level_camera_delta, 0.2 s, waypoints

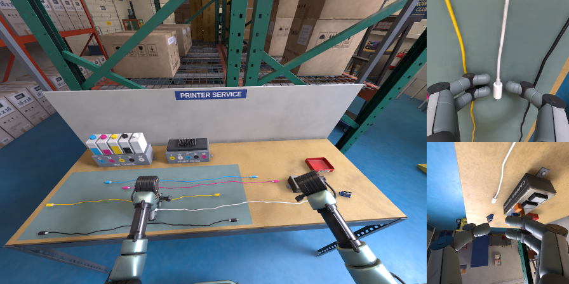R 471 600 331, 61 74 27, -40 0 92, 22, tips 0 -20 129, 12 19 131, -12 19 131. L -285 728 305, -12 99 0, 5 0 -100, 22, tips 0 20 130, 12 -19 130, -12 -19 130. Base. Camera 1588, 0 66 75, 100 0 0

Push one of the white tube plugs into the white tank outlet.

R500500500500500500501t500500500i500500500m500500500 L500503500500500500490t500494500i500504501m500505500 B500500500
